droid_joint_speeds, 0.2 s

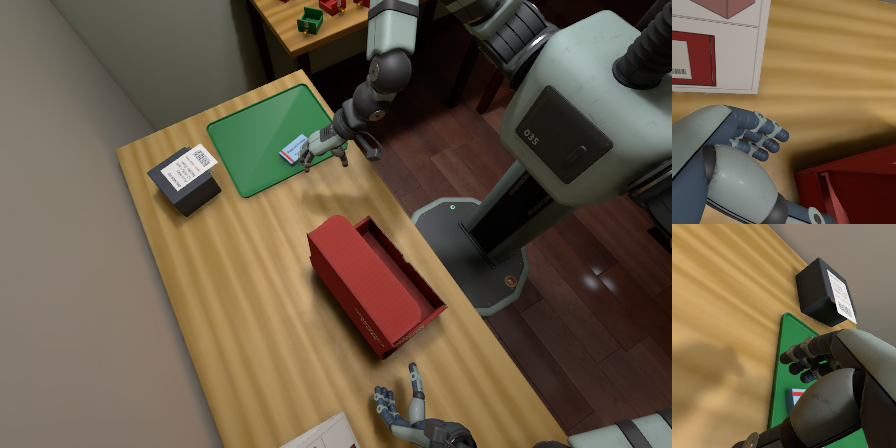R joints 139 34 36 127 59 16 14, 471 -250 98, -1 1 -100, 91 -41 -1, 75, tips 13 -5 104, 18 83 106, 4 83 105, -10 83 102. L joints 118 42 36 77 15 -44 12, 579 205 115, -29 -83 -47, -75 -10 65, 70, tips 12 2 104, 18 -80 105, 3 -80 105, -11 -81 102. Torso joints 678. Base. Camera 644 144 759, -17 -35 -92, -87 49 -3

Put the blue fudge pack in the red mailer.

[-0.05, -0.05, -0.13, -0.19, 0.19, -0.11, 0.47, 0.07, 0.000, 0.000, 0.000, 0.000, 0.000, 0.000, 0.000, 0.000, 0.000, 0.000, 0.000, 0.000, 0.00, 0.00, 0.00, 0.00, 0.00, 0.00, 0.00, 0.14, 0.000, 0.000, 0.000, 0.000, 0.000, 0.000, 0.000, 0.000, 0.000, 0.000, 0.000, 0.000, 0.000, 0.000, 0.000, 0.00]
